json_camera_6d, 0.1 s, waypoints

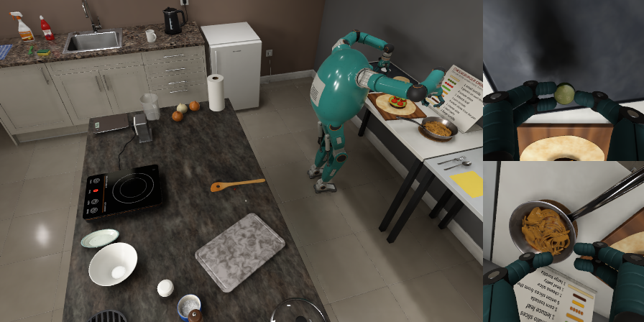R 1212 -350 1963, 20 73 65, -72 -34 60, 26, tips 0 -22 129, 12 21 131, -12 21 131. L 1113 -680 2475, 1 72 69, 100 -6 5, 21, tips 0 22 129, 12 -17 131, -12 -16 131. Base. Camera 2151, 0 -72 -69
{"right": {"position": [1.212, -0.350, 1.963], "rotation": [-0.660, 0.595, -0.459, -0.723, -0.337, 0.602], "gripper": 0.026, "thumb": [0.000, -0.022, 0.129], "index": [0.012, 0.021, 0.131], "middle": [-0.012, 0.021, 0.131]}, "left": {"position": [1.113, -0.680, 2.475], "rotation": [-0.077, -0.690, 0.720, 0.997, -0.058, 0.051], "gripper": 0.021, "thumb": [0.000, 0.022, 0.129], "index": [0.012, -0.017, 0.131], "middle": [-0.012, -0.016, 0.131]}, "base": [0.000, 0.000, 0.000]}

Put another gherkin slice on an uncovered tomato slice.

{"right": {"position": [1.212, -0.351, 1.963], "rotation": [-0.662, 0.589, -0.464, -0.724, -0.342, 0.599], "gripper": 0.027, "thumb": [0.000, -0.022, 0.129], "index": [0.012, 0.020, 0.130], "middle": [-0.012, 0.021, 0.131]}, "left": {"position": [1.123, -0.618, 2.381], "rotation": [-0.077, -0.690, 0.720, 0.997, -0.058, 0.052], "gripper": 0.018, "thumb": [0.000, 0.020, 0.128], "index": [0.012, -0.015, 0.130], "middle": [-0.012, -0.015, 0.130]}, "base": [0.000, 0.000, 0.000]}
